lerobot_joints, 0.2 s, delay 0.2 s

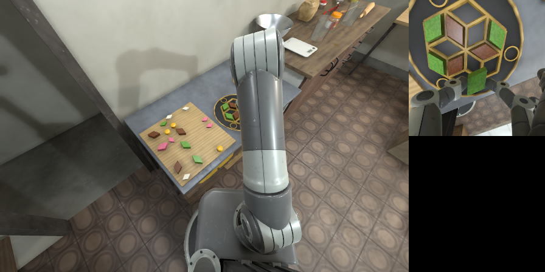R joints -19 42 -31 92 6 61 37, 660 -42 95, 1 -5 -100, 31 -95 5, 31, tips 0 -29 176, 30 113 165, 0 25 178, -30 113 166. Torso joints 728. Camera 9 161 783, 53 4 -84, 7 -100 0
{"j1.pos": -18.9, "j2.pos": 42.2, "j3.pos": -30.7, "j4.pos": 91.6, "j5.pos": 6.2, "j6.pos": 60.7, "j7.pos": 36.6, "grip.pos": 20, "thumb_x.pos": 0.0, "thumb_y.pos": -29.0, "thumb_z.pos": 176.1, "index_x.pos": 30.3, "index_y.pos": 113.1, "index_z.pos": 165.3, "middle_x.pos": 0.0, "middle_y.pos": 25.4, "middle_z.pos": 178.4, "ring_x.pos": -30.3, "ring_y.pos": 112.9, "ring_z.pos": 166.2, "t1.pos": 728.2}

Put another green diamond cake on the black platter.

{"j1.pos": -15.1, "j2.pos": 47.1, "j3.pos": -31.1, "j4.pos": 87.2, "j5.pos": 8.9, "j6.pos": 60.1, "j7.pos": 33.3, "grip.pos": 11, "thumb_x.pos": 0.0, "thumb_y.pos": -26.1, "thumb_z.pos": 175.2, "index_x.pos": 30.3, "index_y.pos": 113.2, "index_z.pos": 165.2, "middle_x.pos": 0.0, "middle_y.pos": 21.0, "middle_z.pos": 177.1, "ring_x.pos": -30.3, "ring_y.pos": 112.7, "ring_z.pos": 166.3, "t1.pos": 728.3}
